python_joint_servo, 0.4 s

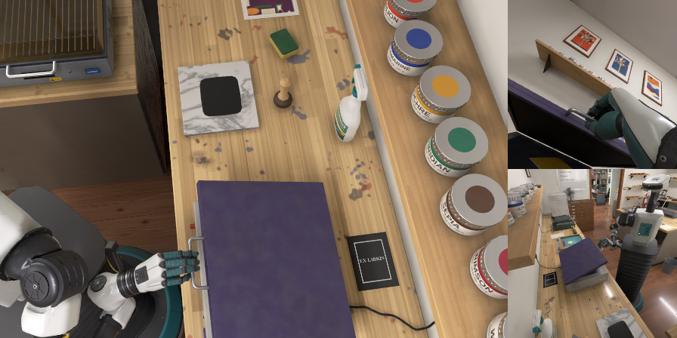R joints -56 24 135 -109 -65 120, 229 -326 245, 77 -59 -26, 18 -19 97, 0, tips 16 41 124, 21 54 126, 3 49 126, -13 53 122, -22 41 104. Torso joints 425. Camera 53 -596 1439, 34 23 -91, 60 -80 3
arm.servo_j([-0.984, 0.413, 2.351, -1.909, -1.138, 2.097])
arm.gripper.move(0.000)
arm.move_thumb(0.016, 0.041, 0.124)
arm.move_index(0.021, 0.054, 0.126)
arm.move_middle(0.003, 0.049, 0.126)
arm.move_ring(-0.013, 0.053, 0.122)
arm.move_little(-0.022, 0.041, 0.104)
torso.move(0.425)

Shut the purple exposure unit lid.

arm.servo_j([-1.057, 0.361, 2.179, -1.976, -1.002, 2.428])
arm.move_thumb(0.021, 0.076, 0.103)
arm.move_index(0.019, 0.028, 0.113)
arm.move_middle(0.006, 0.036, 0.117)
arm.move_ring(-0.012, 0.047, 0.120)
arm.move_little(-0.033, 0.056, 0.111)
